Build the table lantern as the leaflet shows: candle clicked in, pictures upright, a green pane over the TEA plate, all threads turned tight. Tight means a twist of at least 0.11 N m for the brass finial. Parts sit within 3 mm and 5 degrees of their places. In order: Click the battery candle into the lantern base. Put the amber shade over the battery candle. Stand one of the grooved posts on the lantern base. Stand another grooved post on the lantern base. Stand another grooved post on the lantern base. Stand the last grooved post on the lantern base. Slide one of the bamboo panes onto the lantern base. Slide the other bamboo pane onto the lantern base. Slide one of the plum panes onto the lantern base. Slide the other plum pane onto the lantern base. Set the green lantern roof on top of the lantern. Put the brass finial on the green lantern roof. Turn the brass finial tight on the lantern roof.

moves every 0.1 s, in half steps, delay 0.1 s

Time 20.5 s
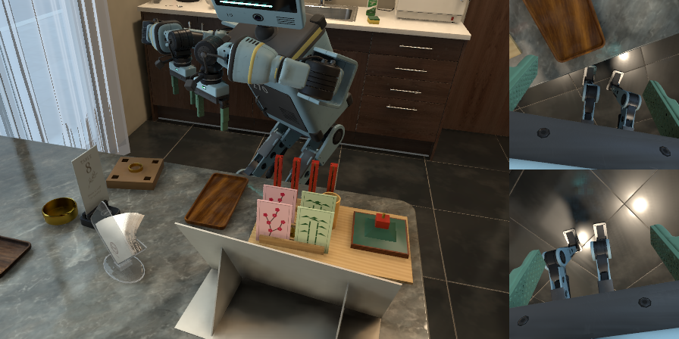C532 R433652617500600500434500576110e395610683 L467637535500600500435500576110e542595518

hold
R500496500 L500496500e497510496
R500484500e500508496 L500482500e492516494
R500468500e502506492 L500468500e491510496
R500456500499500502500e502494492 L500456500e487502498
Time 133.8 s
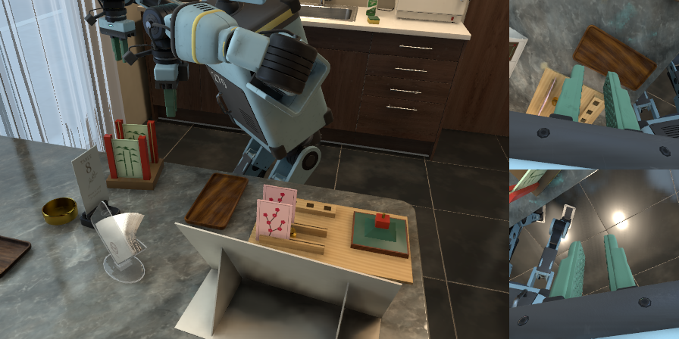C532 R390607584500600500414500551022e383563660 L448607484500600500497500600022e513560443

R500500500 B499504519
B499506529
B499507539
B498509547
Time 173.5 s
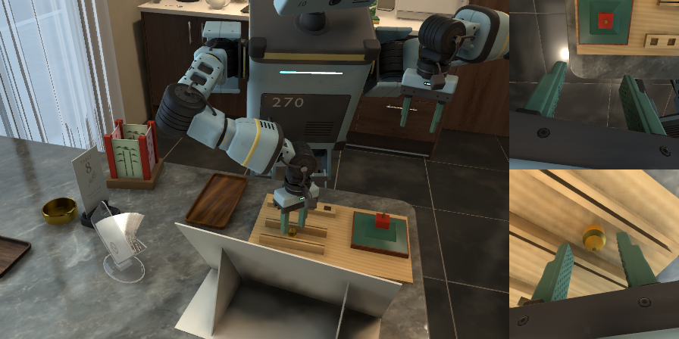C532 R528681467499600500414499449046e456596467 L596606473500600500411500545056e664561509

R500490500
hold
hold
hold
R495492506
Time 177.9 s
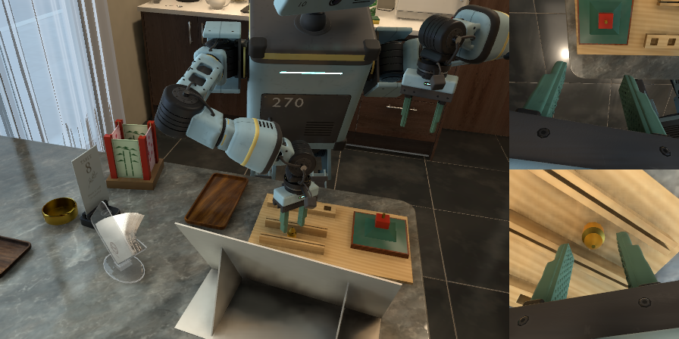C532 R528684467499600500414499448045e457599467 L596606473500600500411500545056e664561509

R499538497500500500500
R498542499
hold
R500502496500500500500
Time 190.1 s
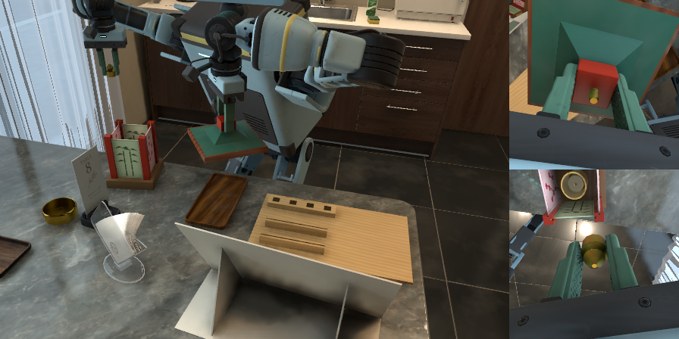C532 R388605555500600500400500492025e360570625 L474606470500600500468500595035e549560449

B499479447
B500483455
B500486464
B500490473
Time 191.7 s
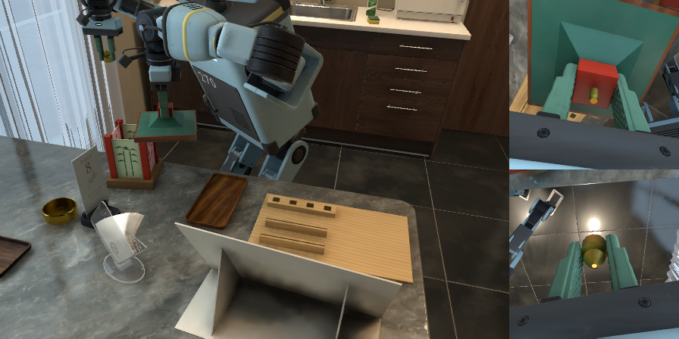C532 R379605580500600500400500509025e363570654 L439612495500600500488500599035e503557452

L440526575499508502500e408484531
L441526574500508500500e408490536
L440526575500508500500
L441526574500506500500
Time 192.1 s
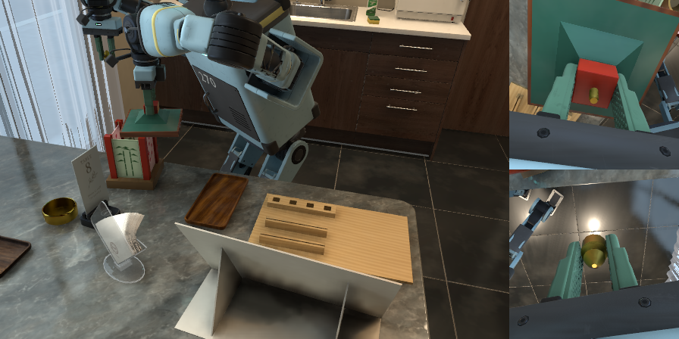C532 R379605580500600500400500509025e363570654 L426618512500600499494501600035e483555460

L441526574499506502500
L441526574499508502500e418506556
L440526575500508500500e423506561
L439526573500506500500e424512566
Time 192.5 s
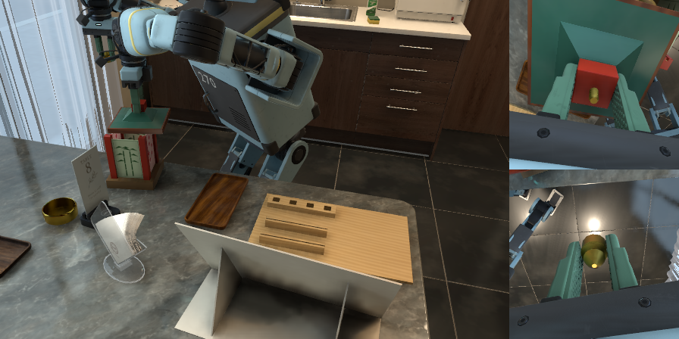C532 R379605580500600500400500509025e363570654 L413624528500600499500501600035e464556472

L442526570499506502500e432518563
L451528561499506502500e445520556
L467528542e461520539
L482528520500502500500e479514521
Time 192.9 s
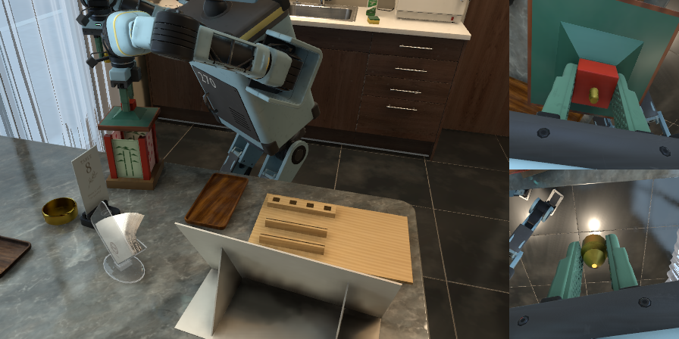C532 R379606580500600500400500509025e363570654 L404630541500600499504501600035e454559482

L493516506
hold
hold
hold
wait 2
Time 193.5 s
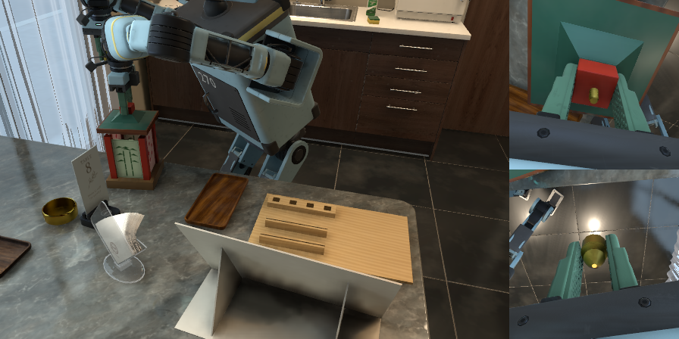C532 R379605580500600500400500509025e363570654 L402633543500600499504501600035e451561485

L501498498
hold
L501498498
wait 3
L500508500502502501500
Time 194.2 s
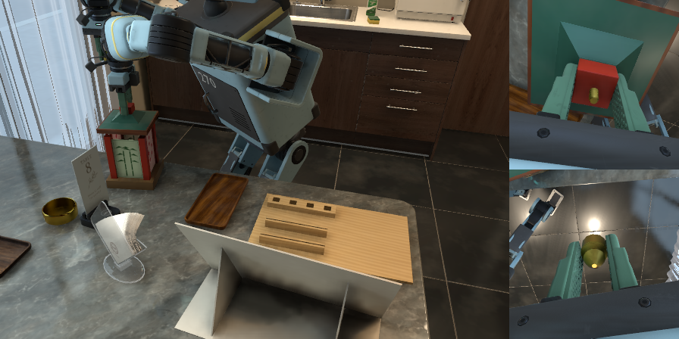C532 R379605580500600500400500509025e363570654 L402633542500600499504501600035e451561485

L501516498
L501514498
L500508500
L500506500
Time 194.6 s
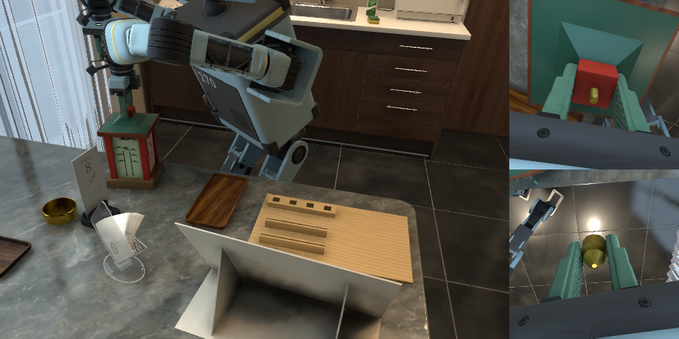C532 R379605580500600500400500509025e363570654 L402636542500600500505501600035e451563484

L500506500
L500506500
L500510500
L500510500
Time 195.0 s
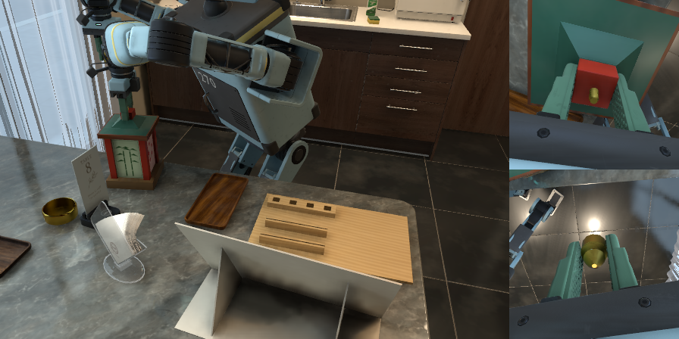C532 R379605580500600500400500509025e363570654 L402638542500600499505501600035e450564484

L502508501
L502504501
L500502500
L500502500500500500500
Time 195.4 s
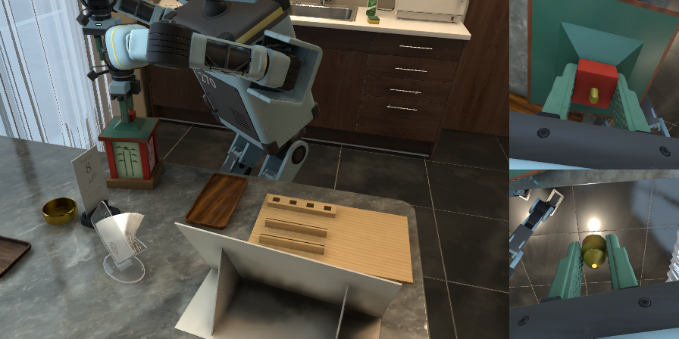C532 R379605580500600500400500509025e363570654 L402639542500600500505500600035e450565484

hold
L500502500500500500520
hold
hold
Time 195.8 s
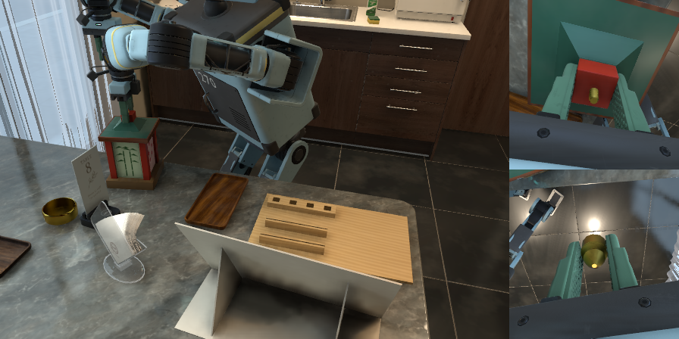C532 R379605580500600500400500509025e363570654 L402639542500600500505500600046e450566483

hold
L500496500
L500480500
R501500498500498500500 L501462498
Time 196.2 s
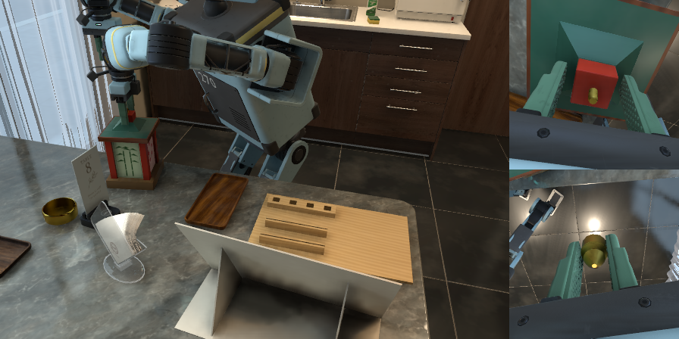C532 R379605580500600500400500509025e363570654 L402639542500600500505500600055e450565483

R507504490500484500500 L505440494
R513508477500468500500 L512430484500498500500e525462490
R519512465500450500500 L535442455500496500500e548460463
R523516456500436500500 L559460426500492500500
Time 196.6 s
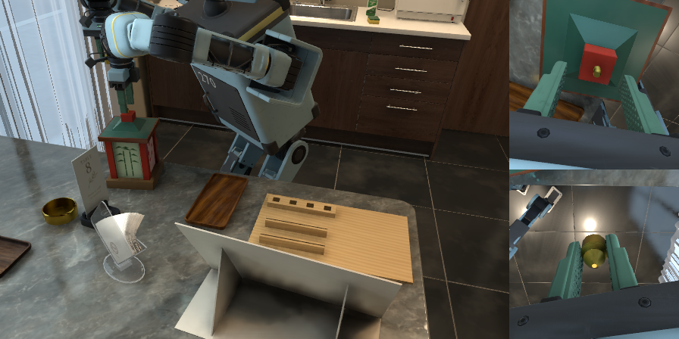C532 R381607577500600500400500492025e362570649 L404626539500600500504500600055e457557479

R527516453500430500500 L571470412500490500500
R527516453500430500500e488502446 L572472413500492500500
R527518453500428500500e492498443 L572472413501492498500
R527518453500428500500 L572472413499492497500
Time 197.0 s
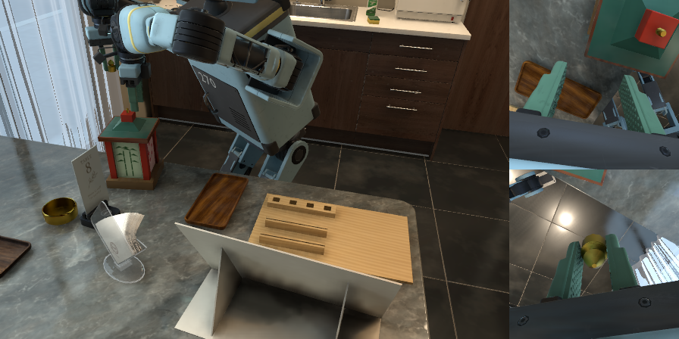C532 R387610567500600500418500442025e359570636 L419619520499600500498500600055e476555463

R527518453501430498500 L573474411499492497500e603502447
R525516452499430497500 L572474410500490500500e610502455
R525518452498428499500 L572474410500490500500e611510462
R527518453498428499500 L570472414501492498500e608518469
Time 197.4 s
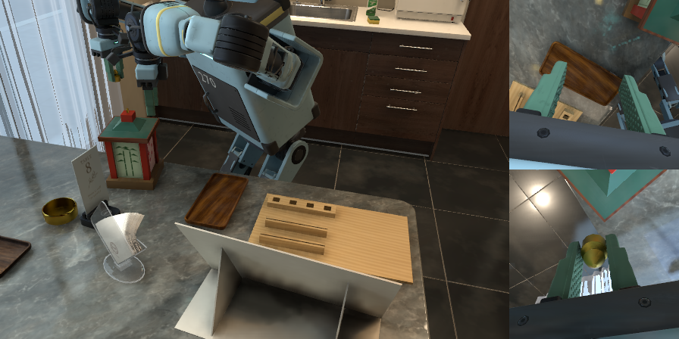C532 R393614556501600500460501408025e358572623 L435613501499600500491500600055e500556453

R527518453500428500500 L567474419499492497500e597520477
R525516452500430500500 L558478428498492499500e582520486
R526518455498430499500 L543484447e562518492
R524522458498436499500 L528490465501498498500e539512497
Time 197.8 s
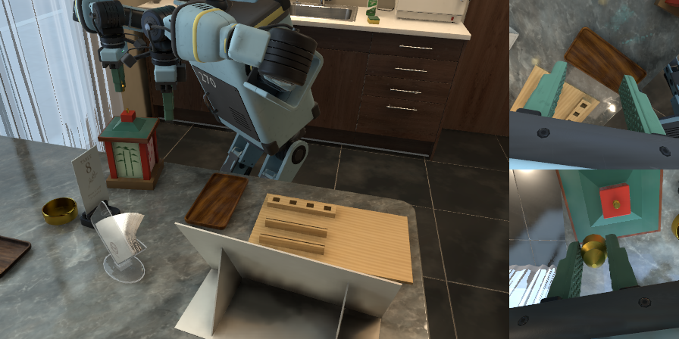C532 R399618546501600501513501401025e359576610 L448607484499600500485500599055e519561449

R516526470500454500500 L513494482e518504500
R509528482500474500500 L503498495498498499500e504500500
R503520493498488499500
hold
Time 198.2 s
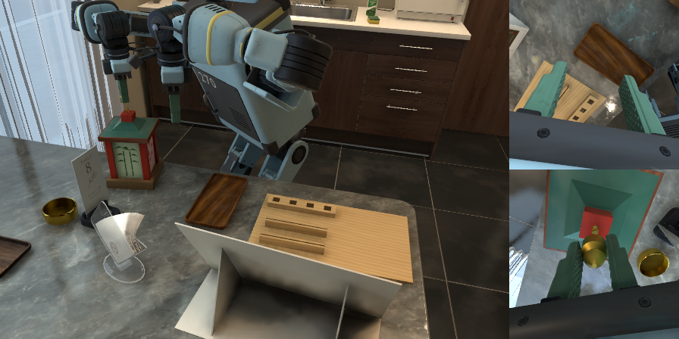C532 R402624540501600501542500409025e360579604 L451607481500600500484500599055e521561449

hold
hold
R504512502
R507522503502500501500
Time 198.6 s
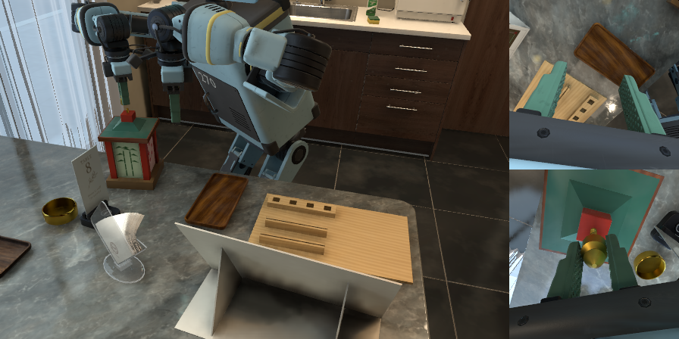C532 R402624540501600500543499410025e359580605 L451607481500600500484500599055e521561449

R505524503 L500500500
R502522501
R500520500
R499518502
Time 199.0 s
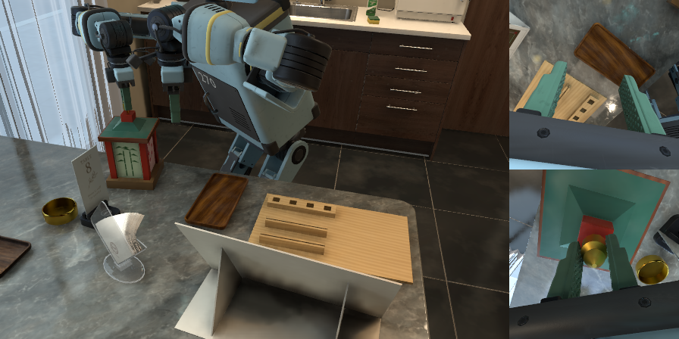C532 R403630540501600501543500410025e359583604 L451607481500600500484500599055e521561449

hold
hold
R500506500
hold
R500506500500504500500
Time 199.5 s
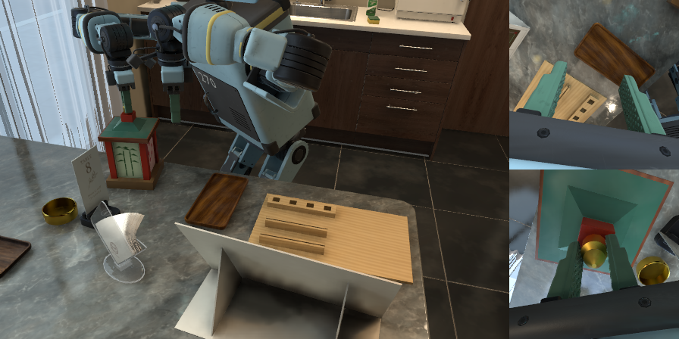C532 R403631540500600500543500410025e359583604 L451607481500600500484500599055e521561449

R500506500500530500500
R499506502500560500500e501494503
R499506502500584500500
R500506500500600500500
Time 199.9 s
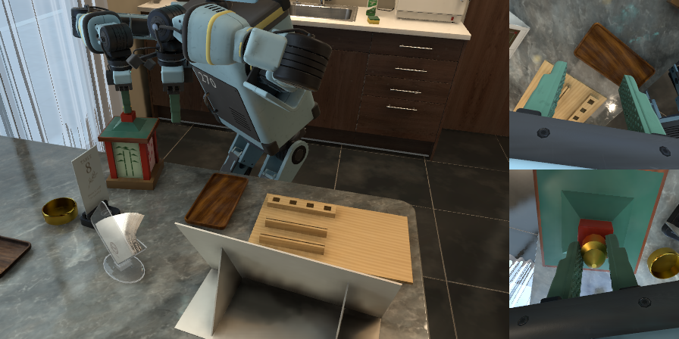C532 R403631540501600500514500401025e359582605 L451606481500600500484500599055e521561449

R501506503500606500500e501488503
R501506503502606501500
R501508503502606501500
R500508500502606501500e502486501
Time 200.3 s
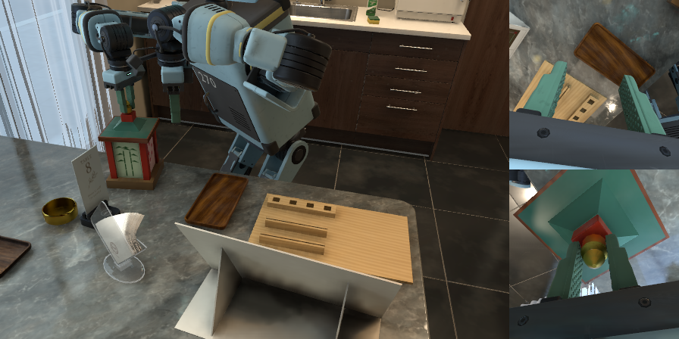C532 R403631540501600500448500415025e359580605 L451607481500600500484500599055e521561449

R499508502500606500500
R501508503500606500500
R501508503502606501500
R502508501502606501500e504484497
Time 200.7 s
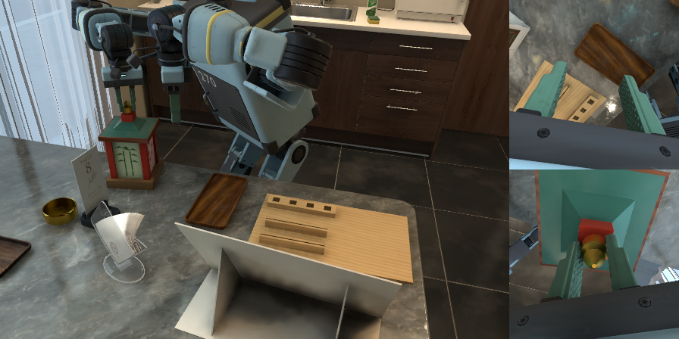C532 R403631540500600499401500487025e360577605 L451607481500600500484500599055e521561449

R502508501500606500500
R501506503500606500500
R501506503501606498500e502490501
R502508501501606498500
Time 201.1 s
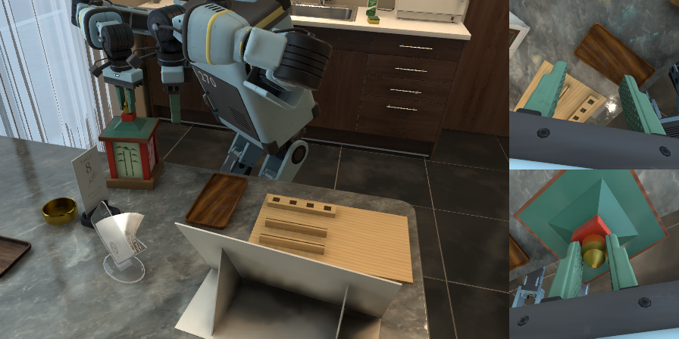C532 R403631540500600499421500561025e360573605 L451607481500600500484500599055e521561449

R502506501502606501500
R502506501502606501500e505480498
R502508501500606500500
R502508501500604500500
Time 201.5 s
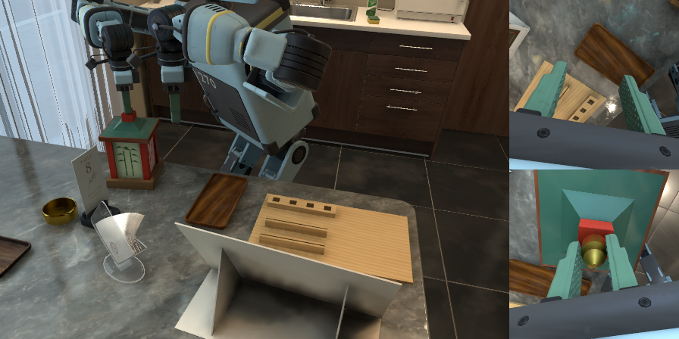C532 R403631540499600500488500599025e361569605 L451606481500600500484500599055e521561449

R501506503500596500500
R500506500500584500500e504486500
R500506500501550498500
R502506501500518500500
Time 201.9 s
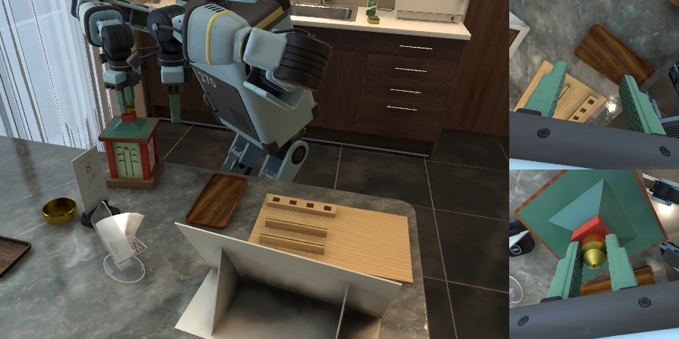C532 R403631540500600500551500586025e362567606 L451607481500600500484500599055e521561449

hold
hold
R500508500501500498510
R500508500501500498509
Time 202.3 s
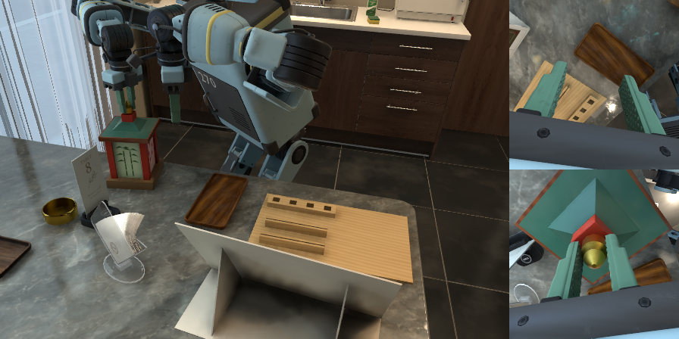C532 R403631540500600500554500584025e362567606 L451607481500600500484500599055e521561449

hold
hold
R502498501499496502500
R502496501500470500500
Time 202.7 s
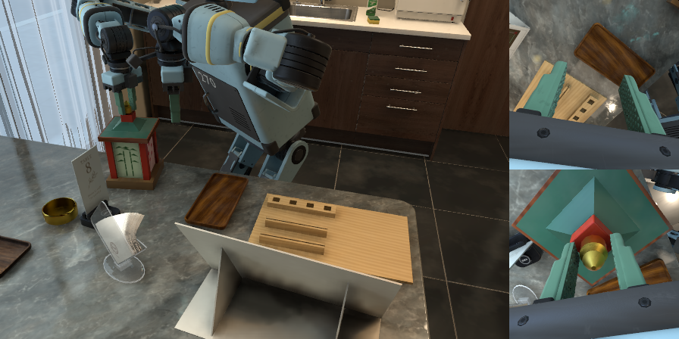C532 R403632540500600500554500584034e362567605 L451606481500600500484500599055e521561449

R500494500500440500500
R498498499500418500500e498508499
R500500500501404498500
R500500500501398498500
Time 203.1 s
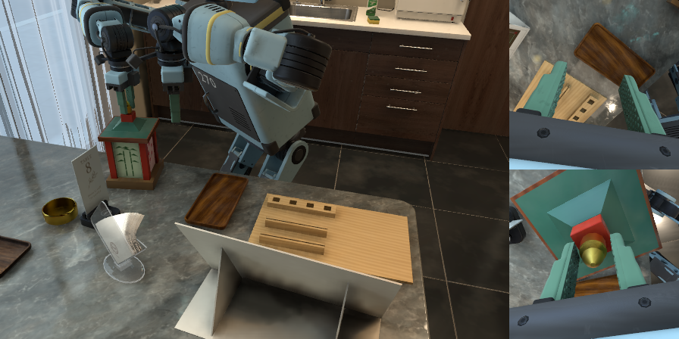C532 R403631540500600500508500600034e361570605 L451607481500600500484500599055e521561449

R500500500500398500500
R500500500500398500500e496516500
R500500500500396500500
R500500500500396500500e498510499
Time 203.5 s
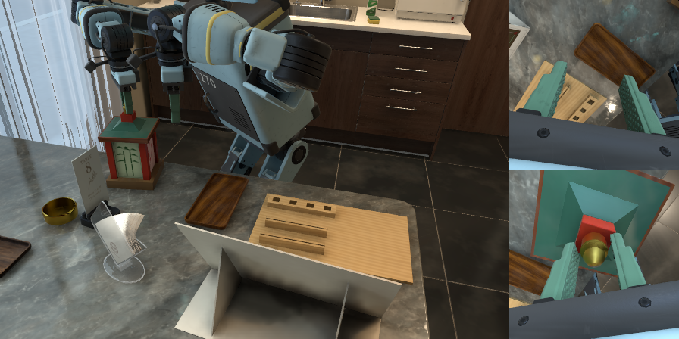C532 R403631540500600500436500577034e360574605 L451606481500600500484500599055e521561449

R500502500501398498500
R500500500501398498500
R499502502500398500500e499512497
R500500500500396500500
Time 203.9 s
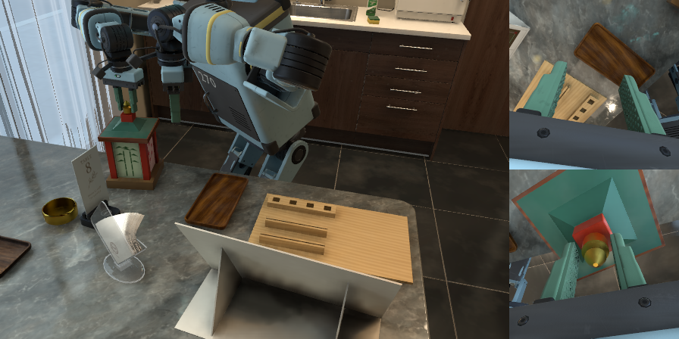C532 R403631540500600500400500510034e360576605 L451607481500600500484500599055e521561449

R500500500500398500500
R500500500500398500500
R500500500500396500500e498510499
R500500500501398498500
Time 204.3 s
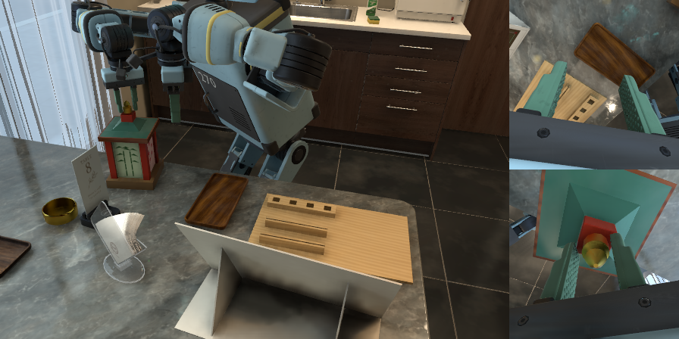C532 R403631540500600500422500437034e359579604 L451607481500600500484500599055e521561449

R500500500501398498500
R500500500498396499500e500508500
R500500500500396500500
R500500500500398500500
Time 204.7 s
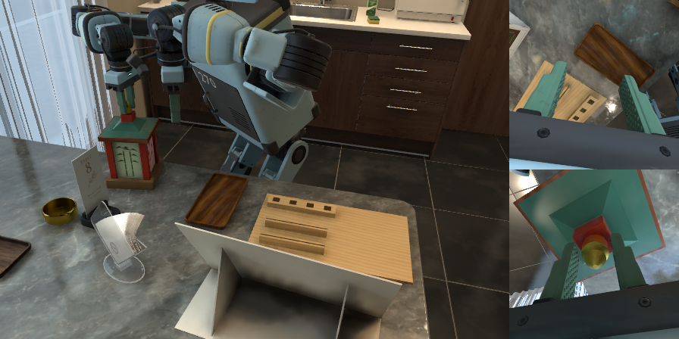C532 R403631540500600500489500401034e359582604 L451606481500600500484500599055e521561449

R500502500500398500500
R500500500500398500500e498510499
R500500500500398500500
R500500500500396500500e501504498
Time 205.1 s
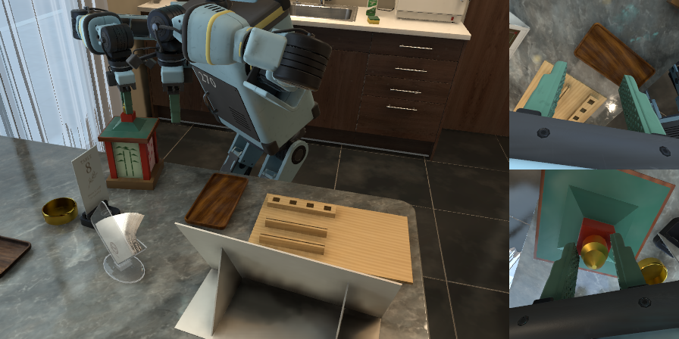C532 R403631540500600501562500421034e359585604 L451607481500600500484500599055e521561449

R500500500501396498500
R500500500501398498500
R500502500499400497500
R500500500498406499500e500504500
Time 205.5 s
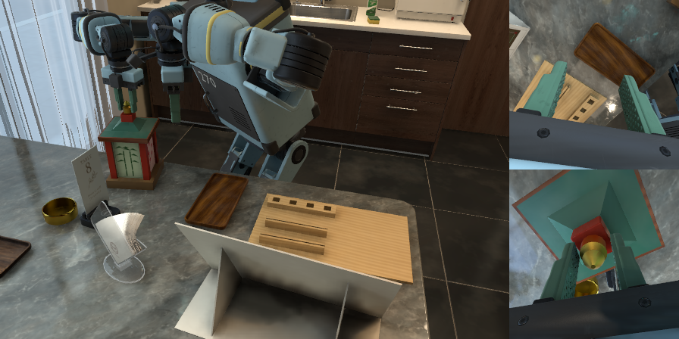C532 R403631540500600501599500487034e359587604 L451607481500600500484500599055e521561449

R500500500500418500500
R500500500500452500500
R500500500500484500500
R500500500
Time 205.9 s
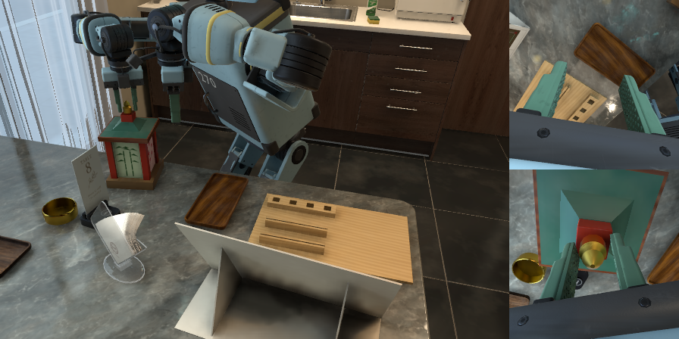C532 R403631540500600500594500534034e359587604 L451607481500600500484500599055e521561449

hold
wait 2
R500500500500500500492
hold
R500500500500500500492
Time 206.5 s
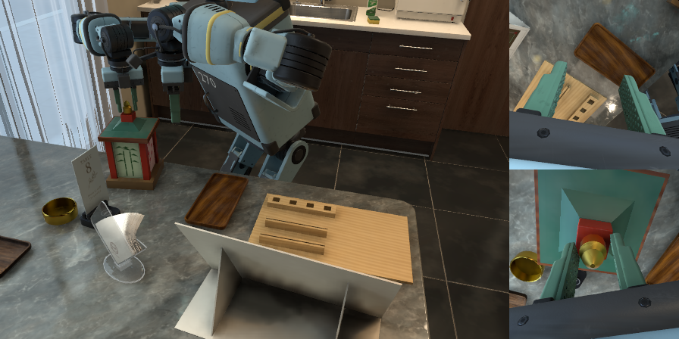C532 R403631540500600500594500535027e359587603 L451607481500600500484500599055e521561449

R500500500500500500492
hold
R500500500500500500492
R500500500500516500500
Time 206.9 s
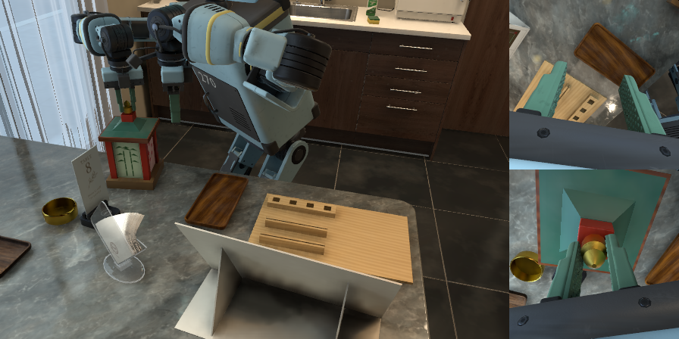C532 R403631540500600500594500535025e359587603 L451607481500600500484500599055e521561449

R500500500500546500500
R500500500500572500500
R500500500500592500500e501486503
R502500501500600500500
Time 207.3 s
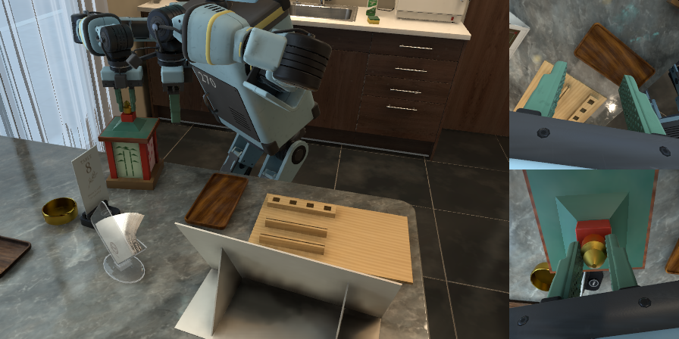C532 R403631540500600500600500495025e359586604 L451607481500600500484500599055e521561449

R500500500499602502500
R500500500499604502500
R500500500500604500500e499490502
R500500500502604501500
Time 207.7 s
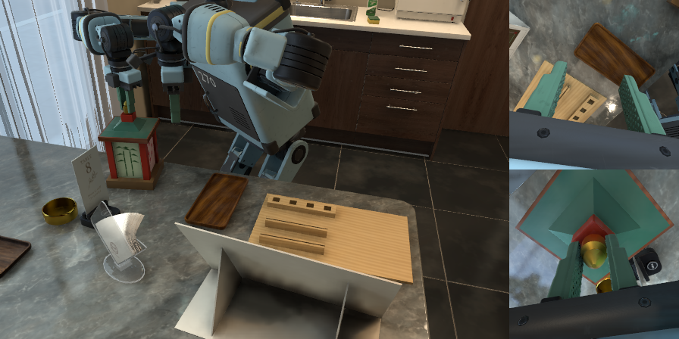C532 R403631540500600500568500426025e359584604 L451607481500600500484500599055e521561449

R500500500502604501500
R500500500502604501500e502486501
R499500502502602501500
R500500500502604501500
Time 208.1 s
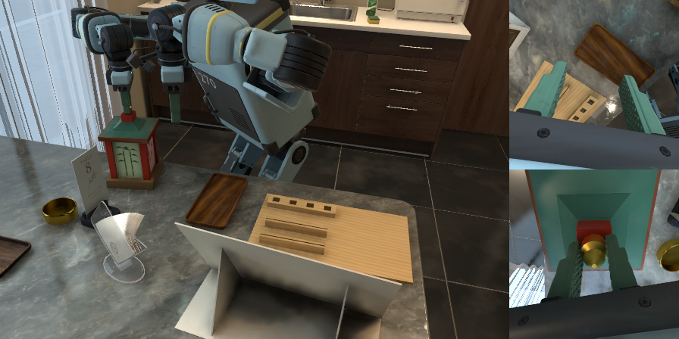C532 R403631540500600500496500400025e359582604 L451606481500600500484500599055e521561449

R500500500502604501500e503484499
R500500500502604501500
R500500500500602500500
R499500502500602500500
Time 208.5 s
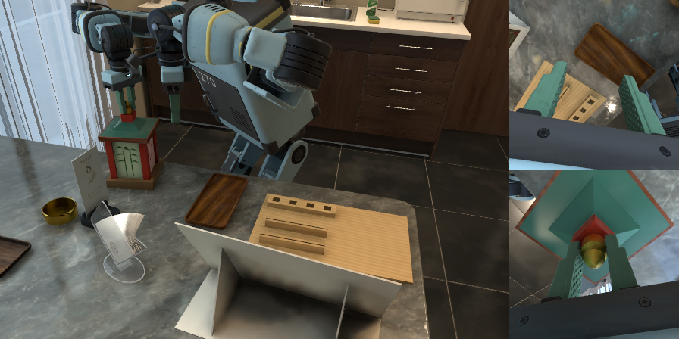C532 R403631540500600500427500432025e360579605 L451607481500600500484500599055e521561449

R499500502500604500500e504482502
R500500500500604500500
R502500501502604501500
R502500501502604501500
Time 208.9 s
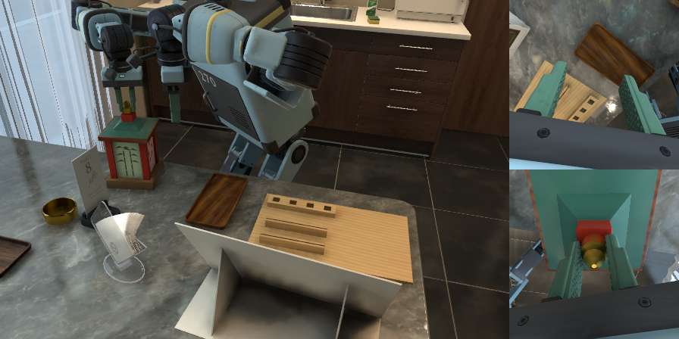C532 R403631540500600500400500503025e360576605 L451607481500600500484500599055e521561449

R500500500500604500500e501486503
R500500500500604500500
R500500500502604501500
R500500500500604500500e504480500
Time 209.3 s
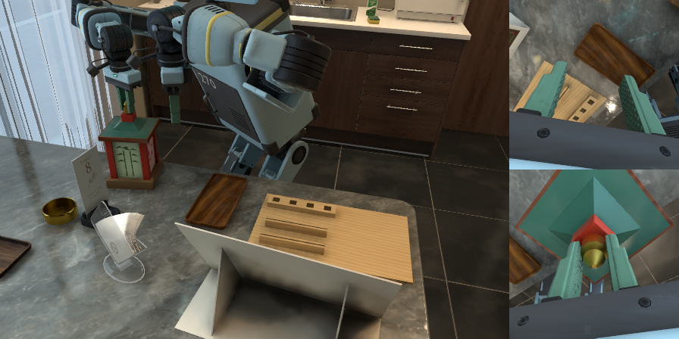C532 R403631540500600500432500573025e360574605 L451607481500600500484500599055e521562449

R500500500500604500500
R500500500502602501500
R500500500502604501500e504482502
R499500502502598501500
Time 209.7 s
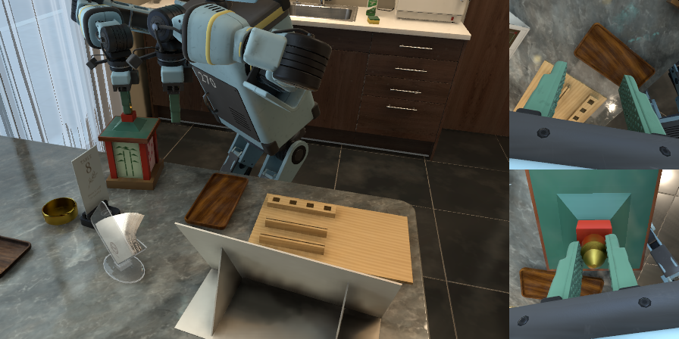C532 R403631540501600500503500600025e361570606 L451607481500600500484500599055e521561449

R502500501502590501500
R502500501502566501500
R500500500502532501500
hold
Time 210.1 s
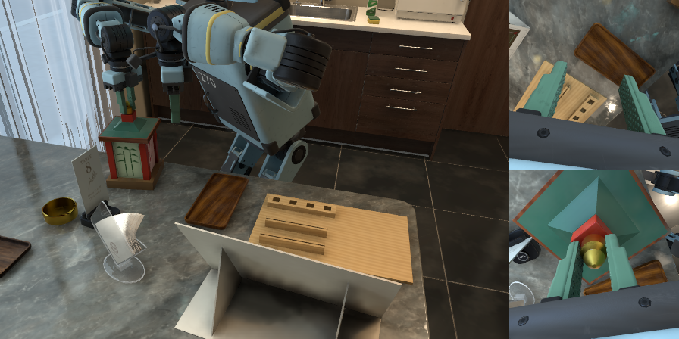C532 R403631540500600500557500582025e362568606 L451607481500600500484500599055e521561449

hold
R500500500500500500510
R502500501500500500509
hold
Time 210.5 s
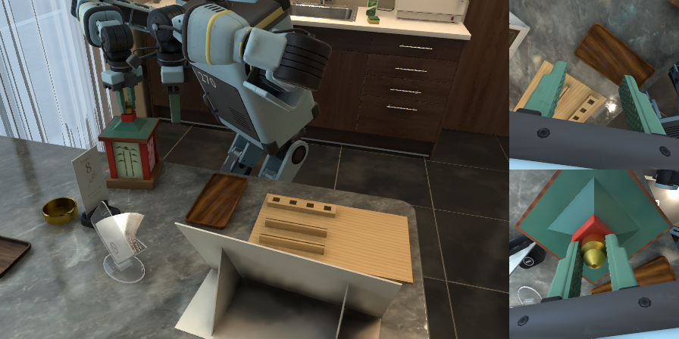C532 R403631540500600500558500582033e362568606 L451607481500600500484500599055e521561449

R500500500
R498500499500494500500
R500500500500470500500e500500500
R500500500500440500500
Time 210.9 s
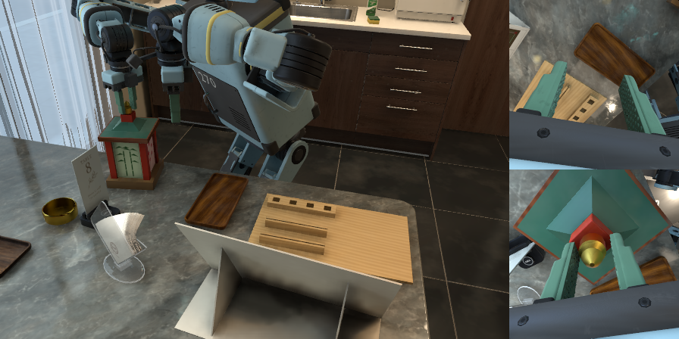C532 R403631540500600500554500584034e362568606 L451607481500600500484500599055e521561449

R500500500501416498500
R500502500501404498500e495514502
R500500500500398500500
R500500500500396500500
